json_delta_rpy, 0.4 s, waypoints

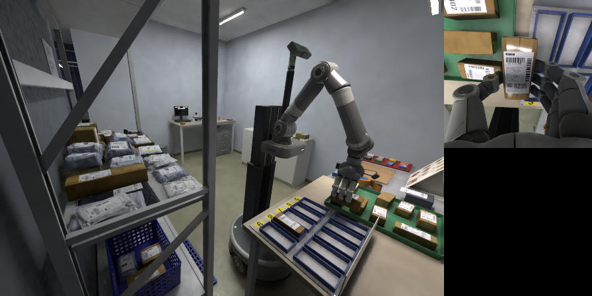R 494 -58 968, 0 1 -100, 4 -100 -1, 53, tips 0 -40 176, 30 37 178, 0 37 178, -30 37 178. Base. Camera 698 -1014 1434, -76 57 -31, 59 81 3

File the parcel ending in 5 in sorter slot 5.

{"arm": {"position": {"x": -88.2, "y": -59.1, "z": -12.2}, "rotation": {"roll": -0.3, "pitch": 0.4, "yaw": -0.7}, "grip": 0.25, "thumb": {"thumb_x": 0.0, "thumb_y": 14.7, "thumb_z": -3.4}, "index": {"index_x": 0.0, "index_y": -8.3, "index_z": -2.3}, "middle": {"middle_x": 0.0, "middle_y": -8.3, "middle_z": -2.2}, "ring": {"ring_x": 0.0, "ring_y": -8.5, "ring_z": -1.7}}, "base": {"forward": 0.2, "left": 0.0, "turn_left": 0.0}}
